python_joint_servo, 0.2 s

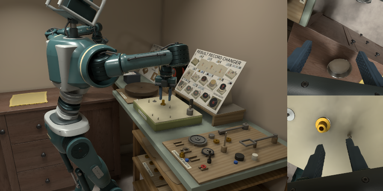R joints 105 42 -114 105 -83 73 25, 450 -181 112, 1 0 -100, 58 -82 0, 39. L joints 146 81 -125 129 -71 101 -43, 308 330 252, 0 0 -100, -100 1 0, 80. Torso joints 445. Base. Camera -397 -1093 583, 57 75 -35, 80 -60 1
right.servo_j([1.824, 0.727, -1.995, 1.834, -1.455, 1.277, 0.436])
right.gripper.move(0.039)
left.servo_j([2.552, 1.414, -2.188, 2.255, -1.240, 1.759, -0.750])
left.gripper.move(0.080)
torso.move(0.445)
base.move(0.000, 0.000, 0.000)

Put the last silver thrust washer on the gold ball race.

right.servo_j([1.883, 0.905, -2.039, 1.955, -1.475, 1.300, 0.271])
left.servo_j([2.550, 1.414, -2.188, 2.256, -1.241, 1.757, -0.749])
